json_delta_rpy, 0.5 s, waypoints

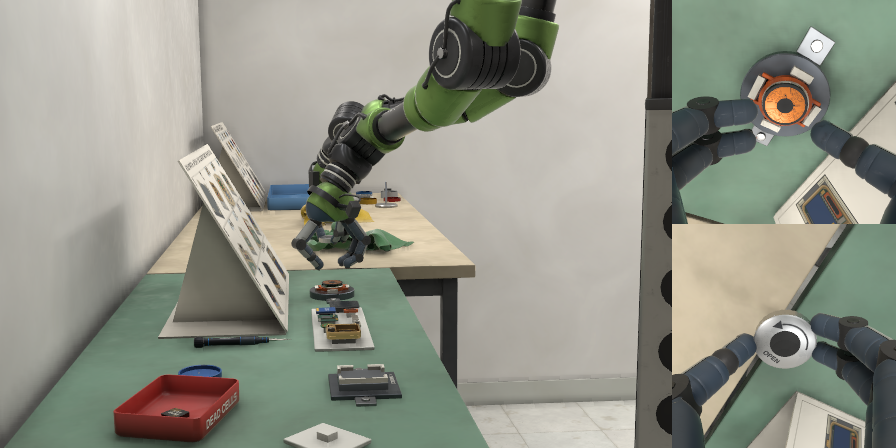R 546 -257 71, -1 1 -100, -86 51 2, 39, tips 0 -29 145, 12 27 146, -12 27 146. L 458 -27 50, 0 0 -100, 69 73 0, 35, tips 0 26 129, 12 -25 131, -12 -26 131. Base. Camera -64 1394 356, 34 -93 -15, -94 -34 -2

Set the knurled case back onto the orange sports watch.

{"right": {"position": {"x": -43.7, "y": 115.0, "z": -7.9}, "rotation": {"roll": -0.1, "pitch": 0.1, "yaw": 4.7}, "grip": 0.19, "thumb": {"thumb_x": 0.0, "thumb_y": 7.3, "thumb_z": -1.2}, "index": {"index_x": 0.0, "index_y": -5.2, "index_z": -1.1}, "middle": {"middle_x": 0.0, "middle_y": -6.3, "middle_z": -1.0}}, "left": {"position": {"x": -101.2, "y": 90.4, "z": 27.3}, "rotation": {"roll": 0.0, "pitch": 0.1, "yaw": -15.6}, "thumb": {"thumb_x": 0.0, "thumb_y": -0.8, "thumb_z": 0.0}, "index": {"index_x": 0.0, "index_y": 0.6, "index_z": 0.0}, "middle": {"middle_x": 0.0, "middle_y": 0.5, "middle_z": -0.1}}}
